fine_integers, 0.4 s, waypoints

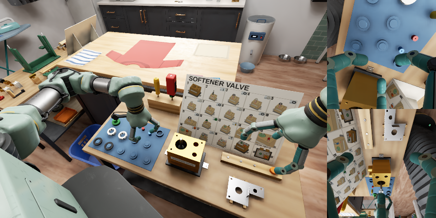R 515 -176 243, -8 26 -96, -97 20 14, 110, tips 0 -63 147, 55 31 147, -55 31 147. L 391 224 108, 0 0 -100, 31 95 0, 51, tips 0 33 135, 29 -17 135, -29 -17 135. Base. Camera 178 -125 651, 49 49 -72, 64 -76 -8
51511,-17570,24305,-18838,23532,3978,10978,0,-6266,14673,5465,3137,14657,-5463,3136,14658,39073,22404,10756,4957,30998,28,5105,0,3340,13501,2887,-1695,13467,-2924,-1674,13462,0,0,0

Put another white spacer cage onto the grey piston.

51507,-17512,24306,-18842,23538,3975,10968,0,-6265,14671,5477,3134,14649,-5476,3133,14649,35097,35767,3655,6163,30773,61,5140,0,3347,13500,2909,-1719,13477,-2994,-1615,13436,-9,-2,1
